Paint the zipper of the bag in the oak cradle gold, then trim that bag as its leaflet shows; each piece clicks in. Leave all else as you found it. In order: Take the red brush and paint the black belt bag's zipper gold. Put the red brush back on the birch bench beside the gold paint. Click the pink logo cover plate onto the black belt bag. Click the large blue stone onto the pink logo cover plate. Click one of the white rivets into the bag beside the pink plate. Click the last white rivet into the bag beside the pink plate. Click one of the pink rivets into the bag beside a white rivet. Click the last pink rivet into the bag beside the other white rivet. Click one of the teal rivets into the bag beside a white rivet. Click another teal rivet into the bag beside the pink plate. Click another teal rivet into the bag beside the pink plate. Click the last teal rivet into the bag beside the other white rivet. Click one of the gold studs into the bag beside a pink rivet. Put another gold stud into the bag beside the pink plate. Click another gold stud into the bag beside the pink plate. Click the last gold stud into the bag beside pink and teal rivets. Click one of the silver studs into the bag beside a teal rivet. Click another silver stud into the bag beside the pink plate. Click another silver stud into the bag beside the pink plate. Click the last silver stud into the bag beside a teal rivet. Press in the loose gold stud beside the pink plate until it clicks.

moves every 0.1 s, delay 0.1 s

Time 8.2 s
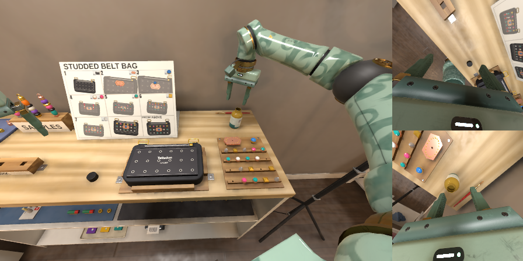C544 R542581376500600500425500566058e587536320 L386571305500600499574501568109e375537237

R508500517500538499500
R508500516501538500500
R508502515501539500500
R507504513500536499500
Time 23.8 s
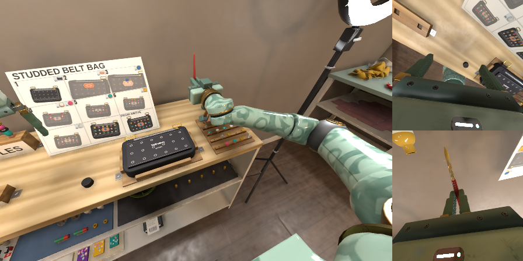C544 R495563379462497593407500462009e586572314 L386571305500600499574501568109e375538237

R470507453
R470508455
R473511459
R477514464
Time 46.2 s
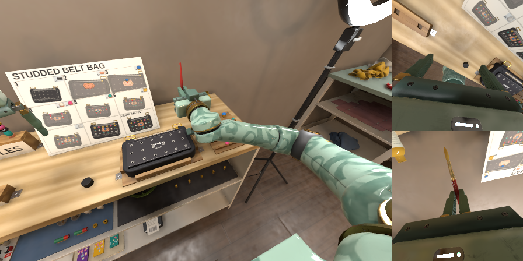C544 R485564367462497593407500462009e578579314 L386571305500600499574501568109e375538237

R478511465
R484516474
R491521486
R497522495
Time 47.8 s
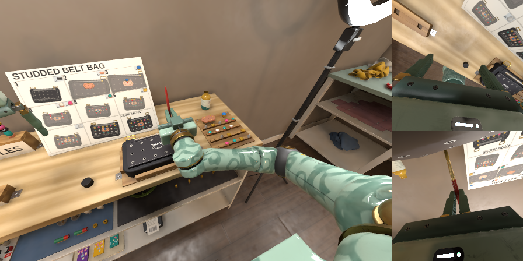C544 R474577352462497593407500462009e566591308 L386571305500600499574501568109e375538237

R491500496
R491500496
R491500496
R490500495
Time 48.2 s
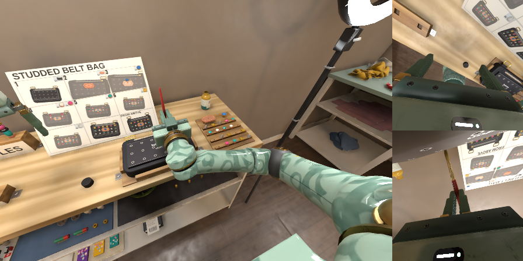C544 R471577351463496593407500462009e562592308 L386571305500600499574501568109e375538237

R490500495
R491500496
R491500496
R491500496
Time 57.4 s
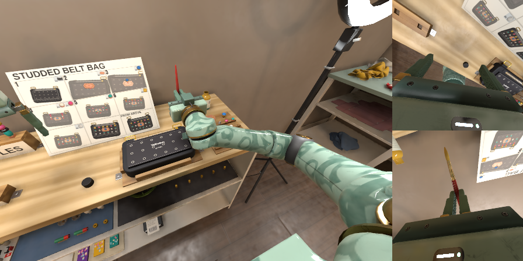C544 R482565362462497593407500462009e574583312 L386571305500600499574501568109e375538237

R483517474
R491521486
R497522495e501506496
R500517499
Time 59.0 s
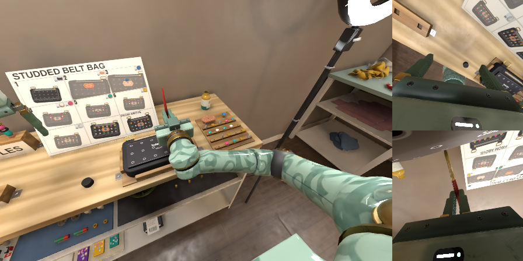C544 R472577352463496593407501463009e563593307 L386571305500600499574501568109e375538237

R494501497
R494501497
R494501497
R494501498
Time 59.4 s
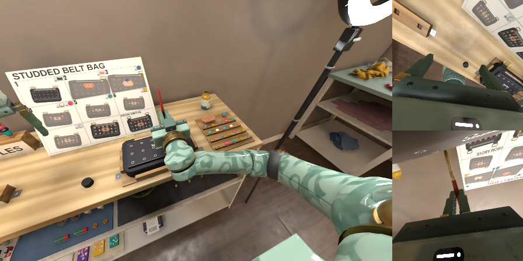C544 R470577351463496593407500462009e561593307 L386571305500600499574501568109e375538237

R494501497
R494500497
R494500497
R494500497
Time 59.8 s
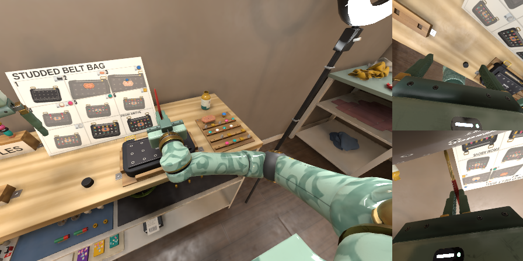C544 R467577349463496593407501463009e558594306 L386571305500600499574501568109e375538237

R494501497
R494501498
R494501498
R494501497
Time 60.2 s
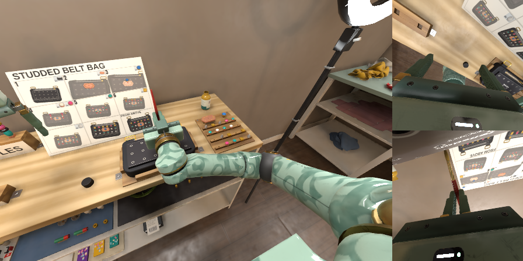C544 R465577349463496593407501463009e555595306 L386571305500600499574501568109e375538237

R494500497
R494501497
R494501497
R494501497
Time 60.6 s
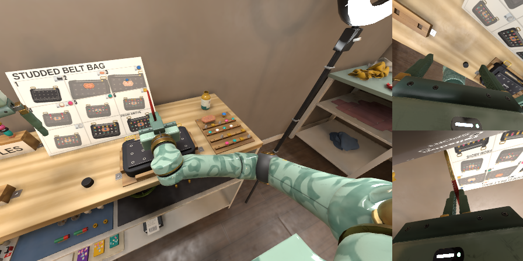C544 R462577347463496593407501463009e552595305 L386571305500600499574501568109e375538237

R494500497
R494501497
R494500498
R494501497
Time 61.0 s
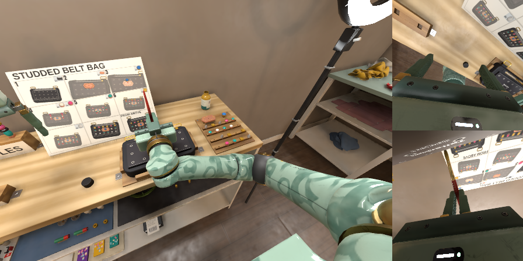C544 R460577346463496593407501463009e550595305 L386571305500600499574501568109e375538237

R494501497
R494501497
R494501497
R495500497
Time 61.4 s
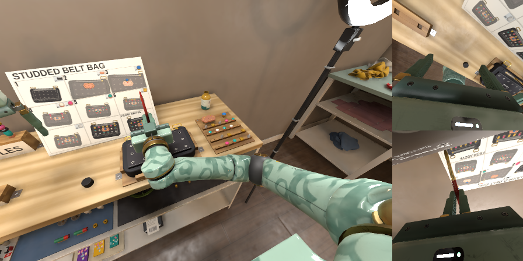C544 R457577345462496593407500462009e548596304 L386571305500600499574501568109e375538237

R495500497
hold
hold
hold
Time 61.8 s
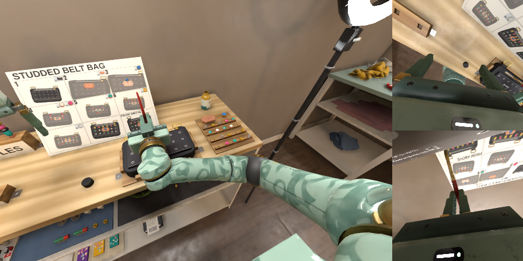C544 R456577345462496593407501462009e546596304 L386571305500600499574501568109e375538237

R497500499
R495500498
R494500497
R494501497
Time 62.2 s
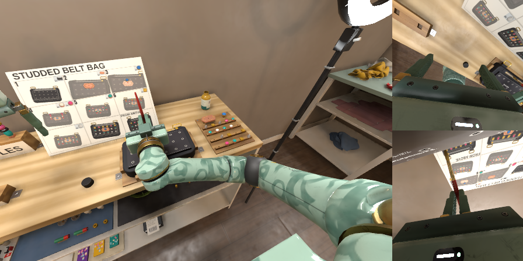C544 R454577344462496593407500462009e544596303 L386571305500600499574501568109e375538237

R494501497
R494500497
R495500497
R495500497
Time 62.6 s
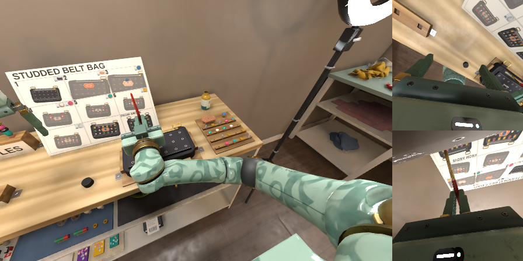C544 R451577343462496593407500462009e541596302 L386571305500600499574501568109e375538237

R494501497e494498501
R494501497
R494501498
R494500498
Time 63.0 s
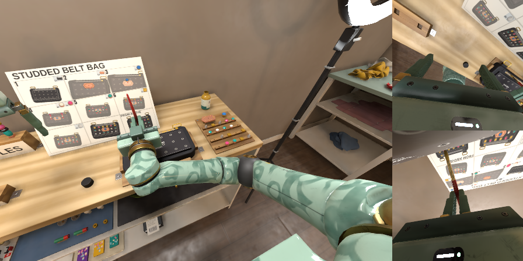C544 R449577342463496593407501463009e539595302 L386571305500600499574501568109e375538237

R494500497
R494500497
R494500497
R494501497
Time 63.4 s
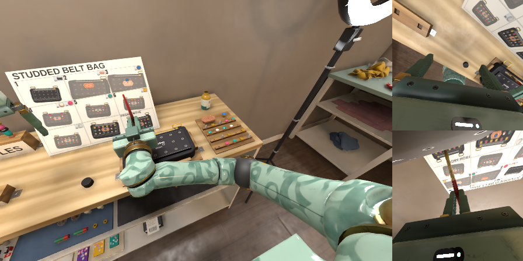C544 R446577341462496593407500462009e537595302 L386571305500600499574501568109e375537237

R494501497
R494501497
R495500497
R495499497
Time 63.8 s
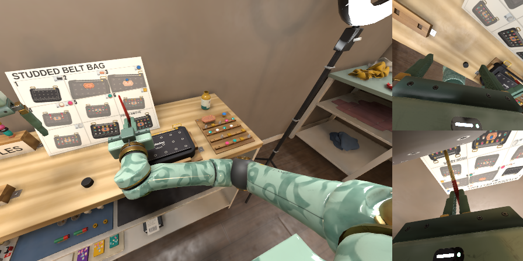C544 R444577340462496593407501462009e534595301 L386571305500600499574501568109e375538237

R497495498
R500488500
R504480504
R510476509
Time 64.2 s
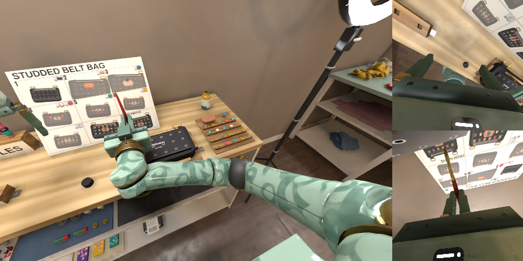C544 R443573340462497593407500462009e532594301 L386571305500600499574501568109e375537237

R520479519
R530486529
R536490534e538489520
R536491534e539486518
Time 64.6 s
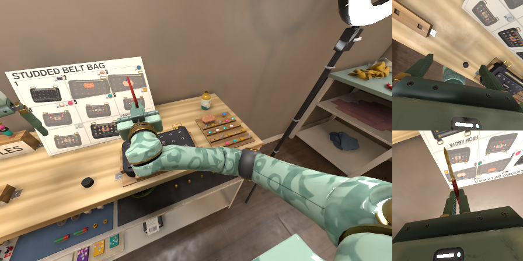C544 R453567350462497593407500462009e540591306 L386571305500600499574501568109e375537237

R535492534e538486515
R533492532
R526494525
R518496517
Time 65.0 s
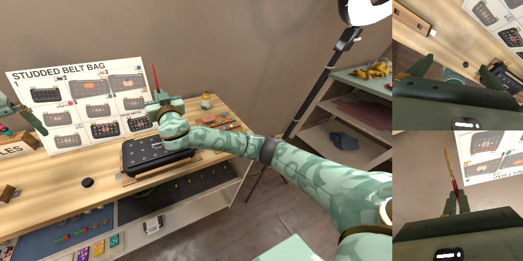C544 R469563365462497593407500462009e559584314 L386571305500600499574501568109e375538237

R509497508
R503498502
hold
hold
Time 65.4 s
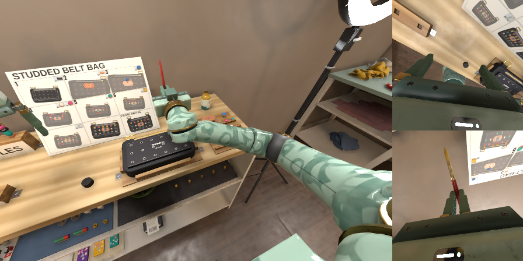C544 R471562368462497593407500462009e561583314 L386571305500600499574501568109e375538237

R504506488
R508513477
R512517469
R512520467
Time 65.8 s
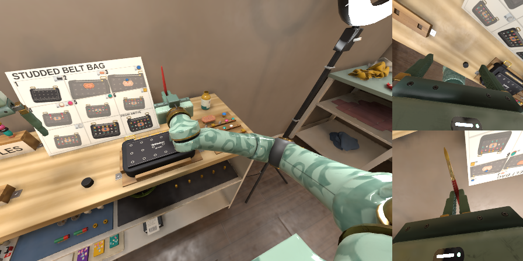C544 R474566361462497593407500462009e563586312 L386571305500600499574501568109e375538237

R508522476
R504522488
R501517496
R500511499
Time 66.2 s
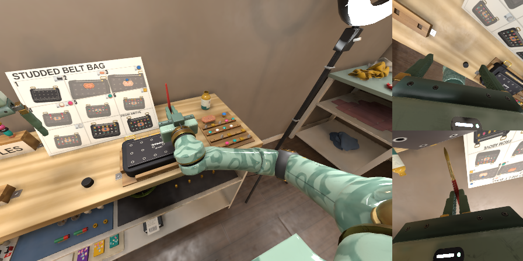C544 R476576353462497593407500462009e567593307 L386571305500600499574501568109e375538237

R500505500
hold
hold
hold
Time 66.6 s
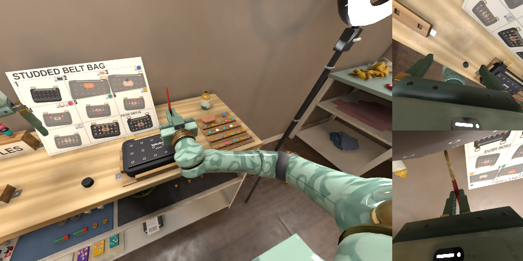C544 R476577353462496593407500462009e568594306 L386571305500600499574501568109e375538237

R497501498
R493501497500500500500
R491501496
R491501496
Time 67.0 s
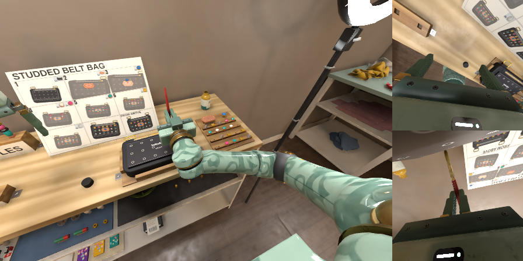C544 R474577352463496593407501463009e565594306 L386571305500600499574501568109e375538237

R492501496
R492501496e492499501
R491501496
R491501496
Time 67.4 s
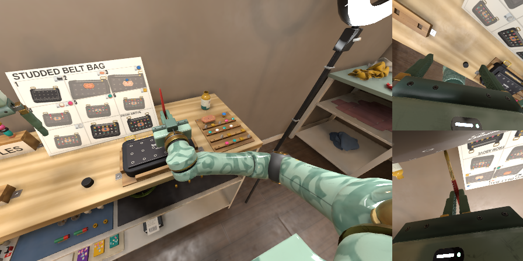C544 R471577350463496593407500463009e561595306 L386571305500600499574501568109e375538237

R492501496
R492502496
R492501496
R492501496
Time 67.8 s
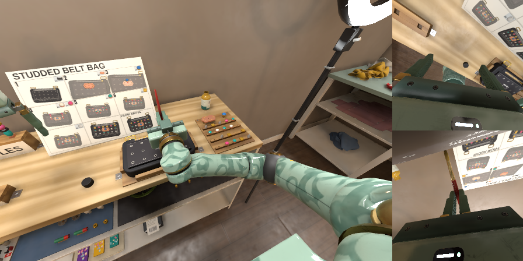C544 R468578349463495593407501463009e559595305 L386571305500600499574501568109e375538237

R491500496
R491501496
R492500496
R492500496
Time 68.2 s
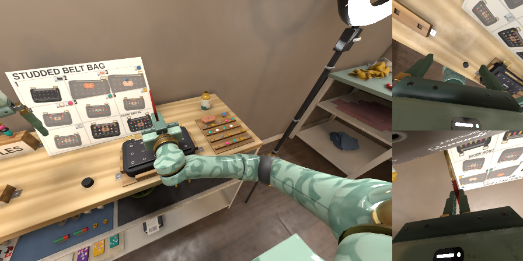C544 R464578348463496593407500463009e554596304 L386571305500600499574501568109e375538237

R492500496
R492501496
R492501497
R492501496
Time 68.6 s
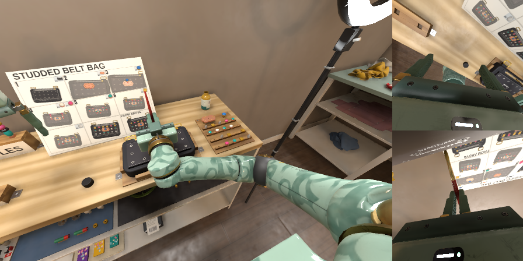C544 R461577346463496593407501463009e551596304 L386571305500600499574501568109e375538237

R492501496
R492501496
R492501497
R492501497
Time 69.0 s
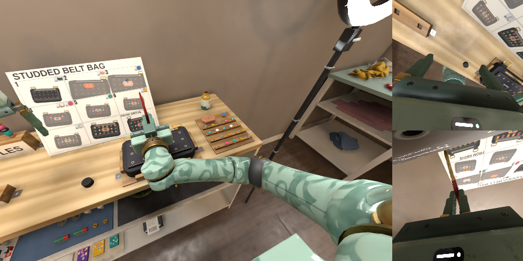C544 R457578345463495593407501463009e547597303 L386571305500600499574501568109e375538237

R492501496
R493500496
R496500498
hold
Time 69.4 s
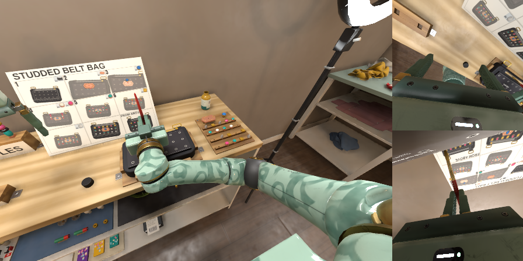C544 R454578344462496593407500462009e544597302 L386571305500600499574501568109e375538237

hold
R496500498
R493500497
R492500497
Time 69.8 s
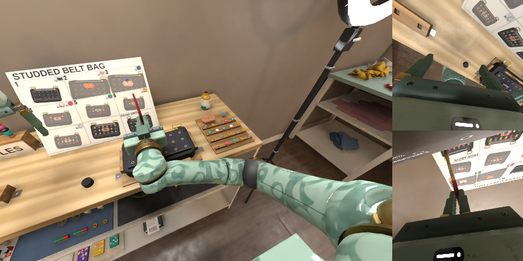C544 R453578343463496593407500463009e543597302 L386571305500600499574501568109e375538237

R492501497
R492501496
R492501496
R492501496
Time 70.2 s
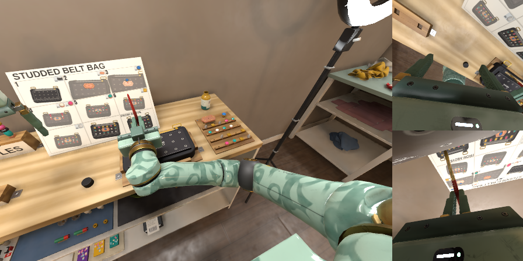C544 R449577342463495593407501463009e539597301 L386571305500600499574501568109e375538237

R491501496
R492501496
R492501496
R492500497
